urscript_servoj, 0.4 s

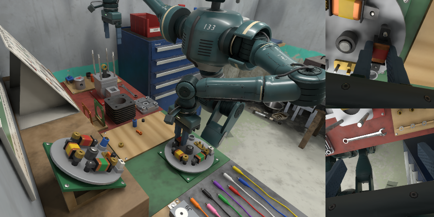R joints -14 121 29 117 -58 87 -142, 356 -322 259, 0 0 -100, 0 -100 0, 110. L joints 90 58 -104 118 -96 78 -120, 393 237 41, 0 0 -100, 0 -100 0, 21. Torso joints 350. Base. Camera 805 614 525, -54 -64 -54, -78 62 5
servoj([-0.2485, 2.1038, 0.5033, 2.0390, -1.0185, 1.5152, -2.4869]) # right
rq_move(0) # right
servoj([1.5794, 1.0136, -1.8134, 2.0540, -1.6769, 1.3579, -2.0916]) # left
rq_move(206) # left
set_torso([0.350])
set_base([0.000, 0.000, 0.0000])

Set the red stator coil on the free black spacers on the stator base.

rq_move(171) # left
set_base([0.000, 0.000, 0.0001])
